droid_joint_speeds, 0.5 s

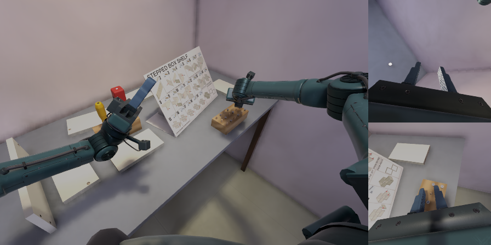R joints 81 53 -107 66 -135 49 83, 629 -520 112, 52 -47 -71, -66 -75 1, 23. L joints 72 20 -100 83 64 61 49, 485 -94 369, 13 -73 67, 87 -24 -42, 45. Torso joints 404. Base. Head -22 42. Camera 107 -31 578, 69 -28 -67, -37 -93 0

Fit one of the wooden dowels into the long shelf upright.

[-0.01, 0.00, 0.00, -0.02, 0.00, -0.02, -0.01, 0.79, 0.00, 0.00, 0.00, 0.00, 0.00, 0.00, 0.00, 0.59, 0.001, 0.000, 0.000, 0.000, 0.00, 0.00]
